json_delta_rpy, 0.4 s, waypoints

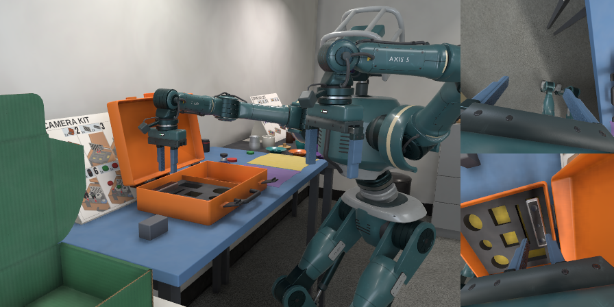R 609 -196 112, 0 -1 -100, 56 -83 1, 34. L 461 352 229, 0 0 -100, 0 -100 0, 110. Base. Camera 1002 941 417, -46 -86 -21, -88 47 1

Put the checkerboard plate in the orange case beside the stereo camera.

{"right": {"position": {"x": -140.9, "y": -59.2, "z": 34.1}, "rotation": {"roll": 0.2, "pitch": 0.2, "yaw": -2.4}}, "left": {"position": {"x": -0.1, "y": -0.1, "z": 0.1}}, "base": {"forward": -0.2, "left": 0.2, "turn_left": 0.0}}
